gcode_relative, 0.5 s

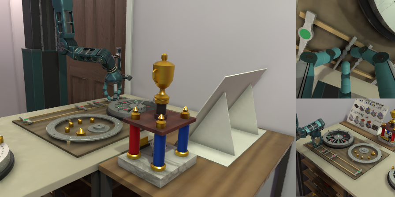R 368 100 32, 0 0 -100, -6 -100 0, 24, tips 0 -20 153, 17 10 152, -18 10 152. Base. Camera 1260 -828 353, -56 79 -24, 81 59 5

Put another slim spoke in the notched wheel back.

G91 G1 X-0.1 Y-0.2 Z-3.6 A0.0 B0.0 C0.0 S17.7
M100 (thumb) 0.0 4.7 0.0
M100 (index) -4.0 -1.8 0.0
M100 (middle) 4.1 -2.1 0.0
